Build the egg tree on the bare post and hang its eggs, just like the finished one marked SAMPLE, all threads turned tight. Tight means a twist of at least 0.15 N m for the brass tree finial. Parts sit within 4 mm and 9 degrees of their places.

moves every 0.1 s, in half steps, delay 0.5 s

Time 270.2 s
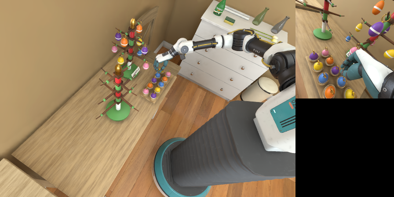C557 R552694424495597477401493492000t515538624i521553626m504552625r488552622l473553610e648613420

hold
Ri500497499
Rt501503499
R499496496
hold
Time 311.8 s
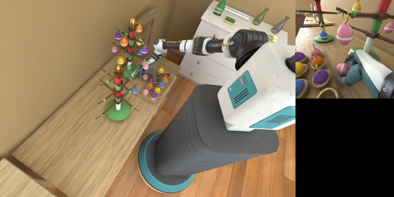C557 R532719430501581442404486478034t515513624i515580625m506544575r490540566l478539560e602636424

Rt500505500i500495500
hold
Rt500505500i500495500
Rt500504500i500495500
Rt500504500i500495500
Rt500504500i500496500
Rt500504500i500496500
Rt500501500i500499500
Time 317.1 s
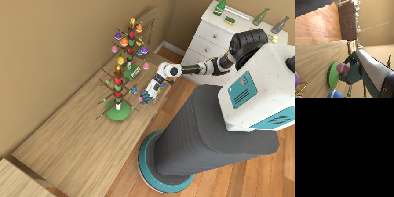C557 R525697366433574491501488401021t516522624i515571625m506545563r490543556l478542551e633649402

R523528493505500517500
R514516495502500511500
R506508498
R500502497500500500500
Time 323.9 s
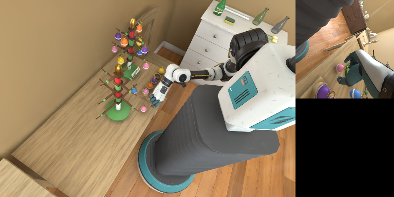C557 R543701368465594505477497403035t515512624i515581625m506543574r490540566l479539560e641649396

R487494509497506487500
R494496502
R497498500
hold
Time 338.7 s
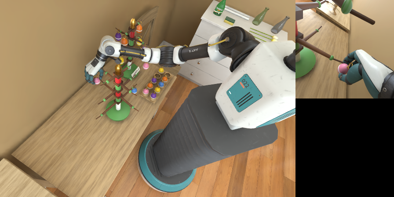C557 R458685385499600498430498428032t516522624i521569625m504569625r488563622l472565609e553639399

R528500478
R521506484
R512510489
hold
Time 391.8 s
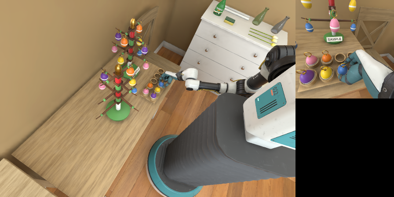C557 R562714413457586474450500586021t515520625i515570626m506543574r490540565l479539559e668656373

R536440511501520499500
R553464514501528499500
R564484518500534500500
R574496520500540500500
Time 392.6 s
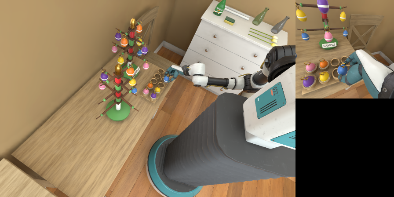C557 R569698415454587480461500592022t515519624i515569626m506544569r490541561l479540555e678649379

R574498520500542500500
R571498520500540500500
R565500519501536499500
R551500516501530499500
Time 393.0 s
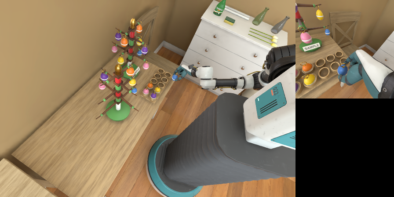C557 R587698421450587495492501600022t515519624i515569626m506544569r490541561l479540555e691640381

R535498509500522500500
R520498504500512500500
hold
hold
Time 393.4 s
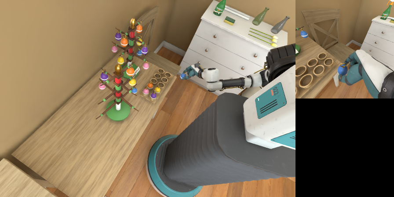C557 R600698425450586508517501599022t515519624i515569626m506544569r490541561l479540555e696635382

hold
hold
hold
R496498498
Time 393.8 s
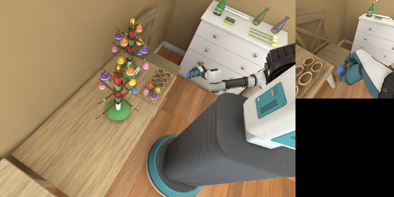C557 R609698427452586516533501594022t515519624i515569626m506544569r490541561l479540555e698632382

hold
R496498498
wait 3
B501502500
B502507500
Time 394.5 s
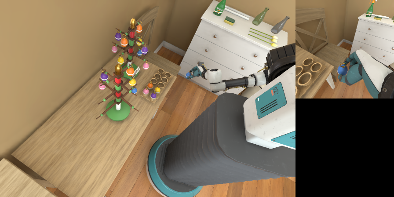C557 R609698428452586516533501594022t515519624i515569626m506544569r490541561l479540555e698632382

B505514500
B508521500
B511529500
B514536500
B516542499
B518548499
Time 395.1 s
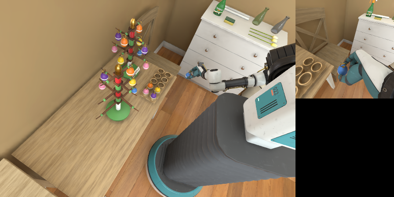C557 R609699427452587516533501594022t515519624i515569626m506544569r490541561l479540555e697633381

B519553500
B521557500
B523561500
B524564499
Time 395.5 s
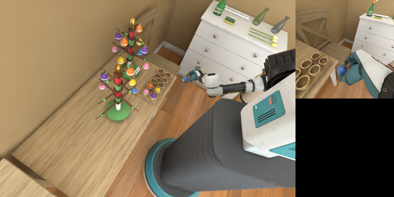C557 R601698416452586516533501594022t515519624i515569626m506544569r490541561l479540555e690633370

B524566499
B525567499
B525567500
B525567500
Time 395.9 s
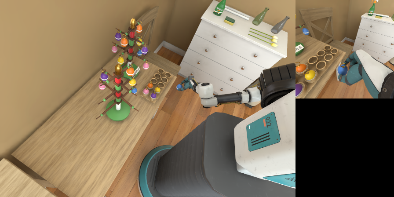C557 R588698397452586516533501594022t515519624i515569626m506544569r490541561l479540555e677633351

Rt499505499i501495499l500500499 B524566500
B524564499
B523560499
B521556500
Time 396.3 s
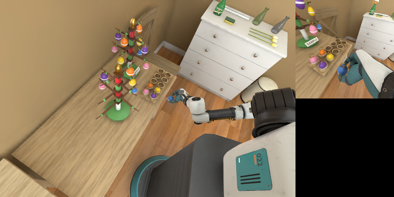C557 R571698372453586516533500594022t515519624i515569626m506544569r490541561l479540555e660633326

B519552500
B517546500
B515541499
B513534500
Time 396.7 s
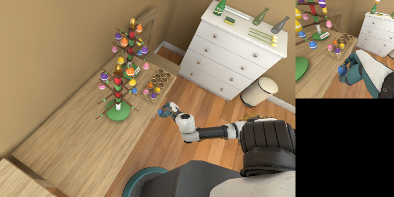C557 R553698347453587516533500594022t514519624i515569626m506544569r490541561l478540555e643633301

B510528500
B507520500
Rt501505500 B505513500
hold
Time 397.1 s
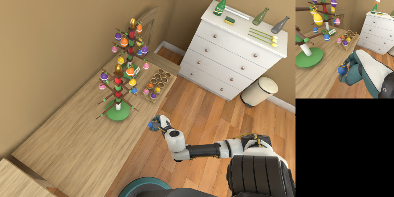C557 R540698327453587516533500594022t514519624i515568626m506544569r490541561l478540555e629632282

hold
hold
hold
hold
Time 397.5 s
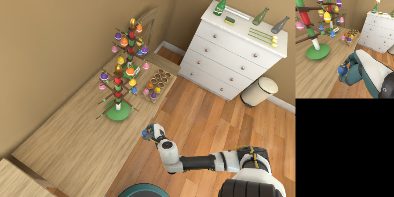C557 R532698315453587516533500594022t514519624i515568626m506544569r490541561l478540555e620632270

hold
hold
Rt502506499i500496499
hold
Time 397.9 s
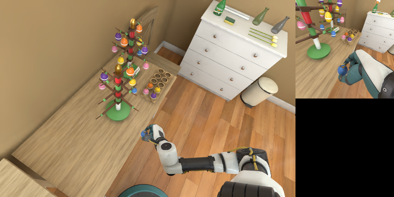C557 R531699316453587516533501594022t514519625i515568626m506544569r490541561l478540555e620632270

hold
hold
R486498502500504500500
R468502507500510500500
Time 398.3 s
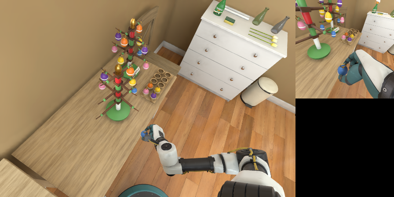C557 R531698315453586516533500594022t514519625i515568626m506544569r490541561l478540555e620633269

R444506515500520500500
R421510522501530499500
R401512524501536499500
R391516522499538499500t499505499
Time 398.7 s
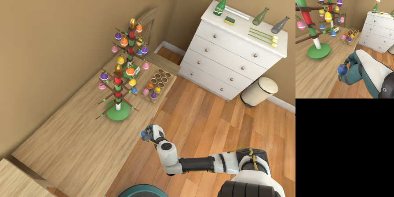C557 R531698315453586516533501594022t516520624i515569626m506544569r490541561l478540555e620633269

R386520516499540499500
R385524509500540500500
R383524494500540500500
R385522485499538501500
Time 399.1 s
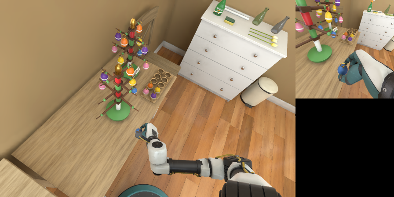C557 R522700319455586522545500589022t516520624i515569626m506544569r490541561l478540555e608646263

R384504480499540501500
R386484486501540501500
R396464494503536500500
R409456497501532499500
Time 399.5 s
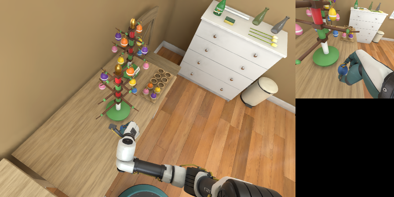C557 R497705323464587535570501571022t515520624i515569626m506544569r490541561l478540555e564661253

R436460500500522500500
R463472501500514500500
R487484501
hold
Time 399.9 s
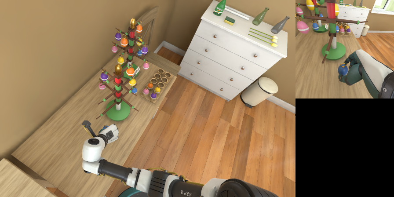C557 R477706321473587542586501552022t515520624i515569626m506544569r490541561l478540555e538658251

hold
hold
hold
hold
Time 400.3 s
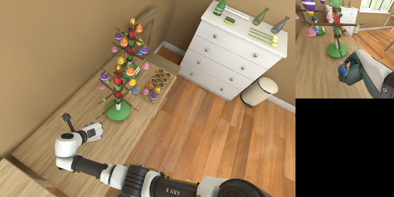C557 R462699322482586547593500536022t515520624i515569626m506544569r490541561l478540555e517646254

hold
R504496499
hold
hold
hold
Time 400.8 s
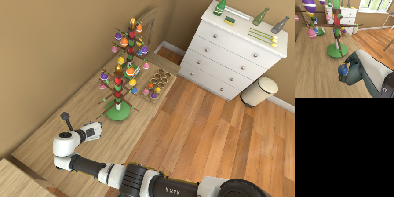C557 R462699322482586547593500536022t515520624i515569626m506544569r490541561l478540555e517646254

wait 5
R511496506
R519496515500498500500
R526498523
R525500526
R524500527
R523502525
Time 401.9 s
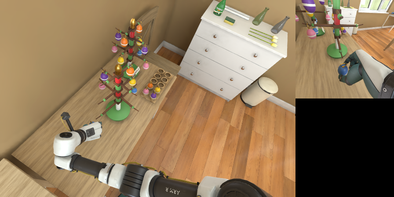C557 R463699322482586547593500536022t515520624i515569626m506544569r490541561l478540555e517646254

R517506517
R511508509
hold
hold
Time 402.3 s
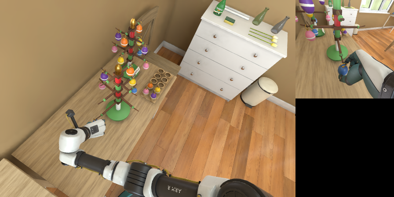C557 R467699327481587546593501537022t515520624i515569626m506544569r490541561l478540555e521648256

R500496497
hold
hold
Rt500502500i500497500
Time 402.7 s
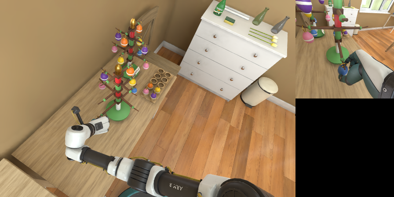C557 R470701331481587546593500537022t515520624i515569626m506544569r490541561l478540555e523649259

R500498497t500501500i500499500
Rt500498500i500502500
R502498496t500496500i500504500
R506494489t500491500i500512500m500500501r500500501l500500501
R511490477t500493500i500510500m500499503r500500502l501499502
R516484464t500498500i500506499m500500504l501499503
